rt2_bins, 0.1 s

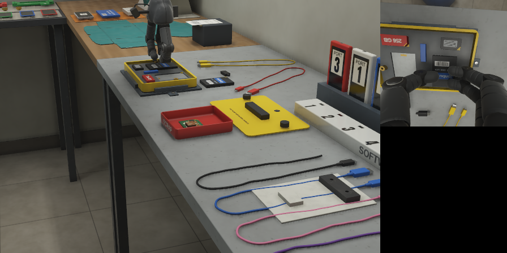R 637 -481 893, -1 0 -100, 71 70 0, 17, tips 0 -21 159, 15 18 160, -15 18 160. Base. Camera -637 -1195 1278, 83 41 -37, 44 -90 -1

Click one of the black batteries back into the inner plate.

0 128 128 126 128 128 128 239 128 130 128 128 126 128 128 126 128 128 128 128
